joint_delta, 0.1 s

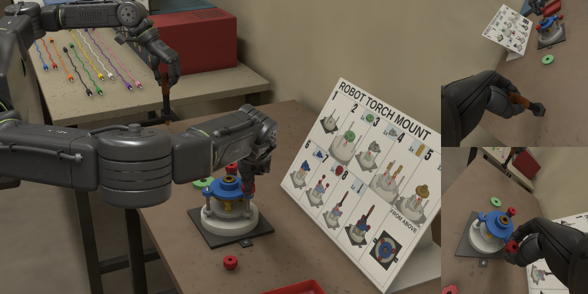R joints 98 46 -108 94 116 -45 -35, 544 -133 132, 0 -1 -100, 33 94 -1, 21, tips 11 22 105, 20 54 106, 6 56 106, -8 36 47, -18 35 43. L joints 102 87 -99 109 104 -58 -21, 463 361 190, 0 0 -100, -76 65 0, 15, tips 13 -24 105, 18 -53 106, 4 -50 106, -10 -45 102, -23 -46 92. Torso joints 706. Base. Camera 260 -1041 715, 22 86 -46, 97 -25 -2

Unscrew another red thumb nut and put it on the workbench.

R536585409590383595675485t503519494i499490497m499492496r500500500l500500500 L502500501500500497501485t502485496i499514495m500501500r500500500l500500500 T499 B500500500
